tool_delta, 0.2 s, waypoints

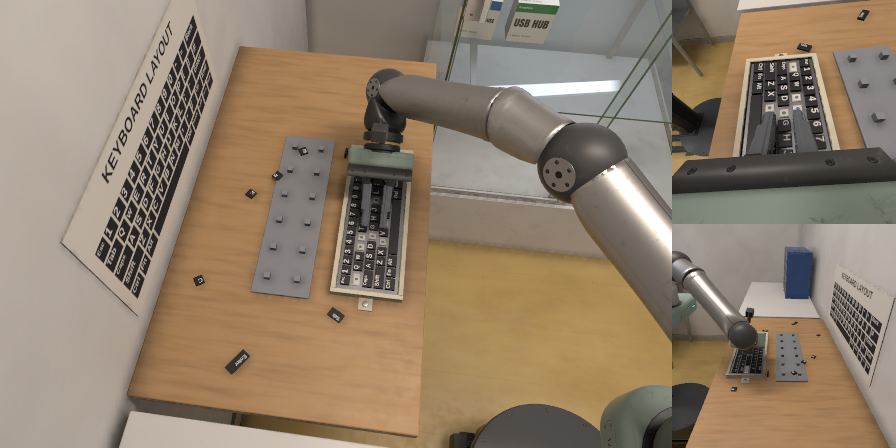R 62 770 445, -11 56 -82, -99 -1 13, 21. Base. Camera 1652, -1 87 49, 100 1 0

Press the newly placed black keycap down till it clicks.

R502500498 B500500500
